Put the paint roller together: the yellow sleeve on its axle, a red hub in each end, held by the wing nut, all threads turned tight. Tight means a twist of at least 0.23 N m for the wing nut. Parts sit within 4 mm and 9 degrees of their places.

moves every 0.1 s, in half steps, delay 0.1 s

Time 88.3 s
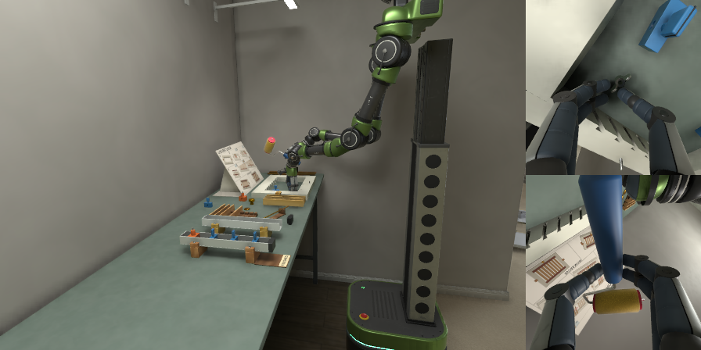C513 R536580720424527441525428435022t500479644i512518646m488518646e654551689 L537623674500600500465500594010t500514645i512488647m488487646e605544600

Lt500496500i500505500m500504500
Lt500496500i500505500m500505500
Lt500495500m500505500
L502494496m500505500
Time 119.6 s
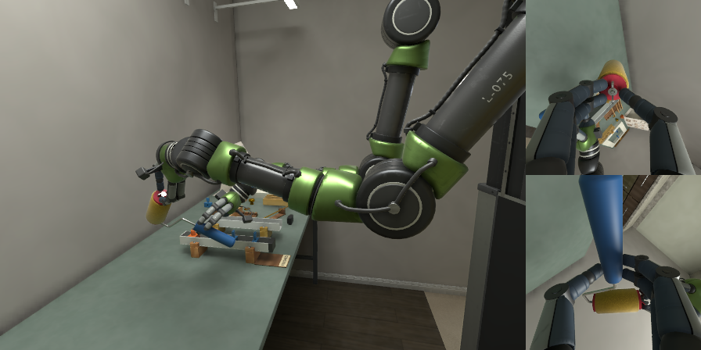C513 R456581446446528421545430445022t500479644i512518646m488518646e577551454 L436552435457572555447431550015t500516645i512484646m488484646e548537360

R504486515509486491500 L503500499464562547500t500496500i500504500m500504500
R504482520511482487500 L503500499452582561500t500497499i500502499m500501499
R504478524512480486500 L503498499445594571500t500486493i500511495m500509496
R503476526513478486500 L504496500443600575500t500476486i500519491m500517492
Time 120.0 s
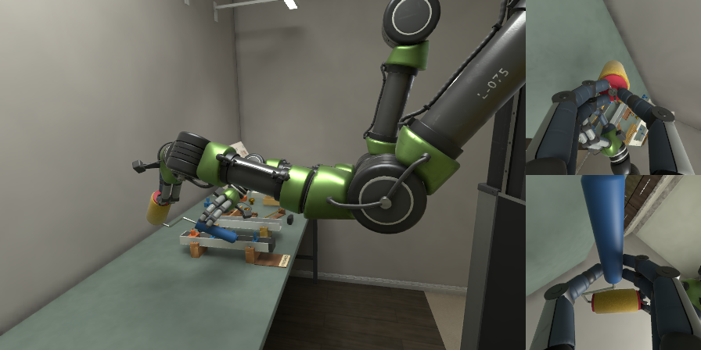C513 R457579449453534418544429445022t500479644i512518646m488517646e572550456 L436553435457573554486436576009t500514645i512486647m488488646e541533360

R503476526513478486500 L504496500442604576500t500475485i500522489m500518491
R501476525514478485500 L505496498442604576500t500476486i500523489m500516492
R501476525512478484500 L504496497440604577500t500477486i500525487m500517491
R499474524512478484500 L504498495440604577500t500479488i500524488m500517491
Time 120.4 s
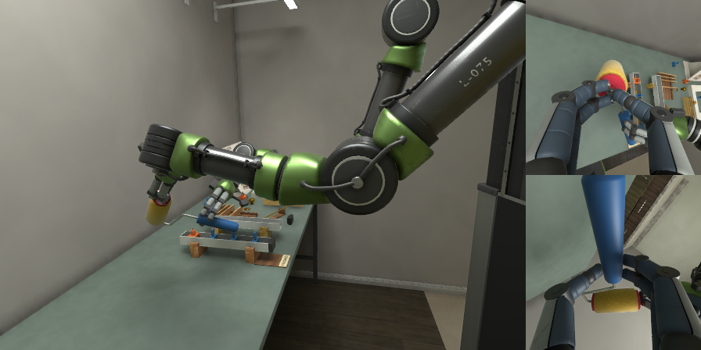C513 R457576453467544416545429445022t500479644i512518646m488517646e564547460 L437553436457572554554472580000t500505640i512487646m488493644e532524362

R497474523514478485500 L504498497438604576500t500480488
R497474523514478485500 L503498495438602576500
R497474521513478486500 L503498495438602576500i500523489
R495474520513478486500 L503498495438600576500
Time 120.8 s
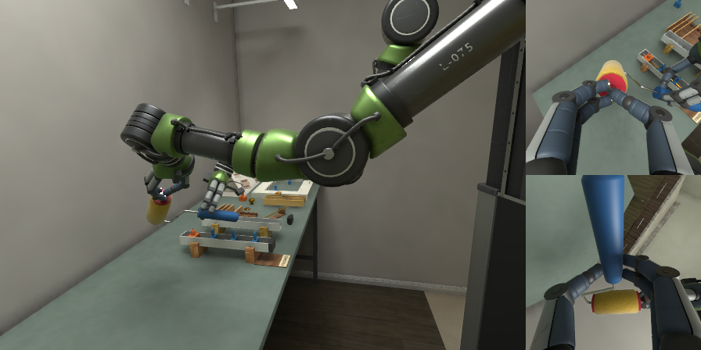C513 R457573457479551417545429445022t500479644i512518646m488517646e557544463 L437553435457571555588519544000t500505640i512487646m488493644e526518366

R493474519513478486500 L502498496435600577500t500481489m500516492
R490472520512478484500 L502498496437600578500
R491472518512478484500 L504498497437602578500
R489472517512478484500 L503498499437602578500
